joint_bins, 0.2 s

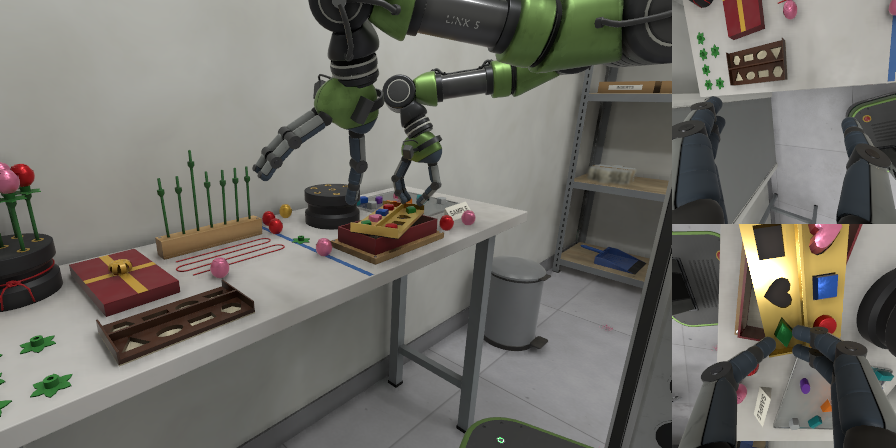R joints -20 3 78 12 -113 19, 404 -78 90, 11 4 -99, 99 4 11, 18, tips 0 -18 146, 12 18 147, -12 16 146. L joints 29 -14 116 20 -109 33, 390 352 210, 38 23 -90, -41 -83 -38, 126, tips 0 75 145, 12 -74 147, -12 -74 147. Torso joints 837. Base. Camera 63 819 334, 50 -81 -31, -85 -52 -1

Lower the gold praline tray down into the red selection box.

128 127 132 129 126 129 38 128 127 128 128 128 128 128 129 129 128 128 127 128 128 128 255 128 128 128 128 128 128 128 128 128 128 128 128 128
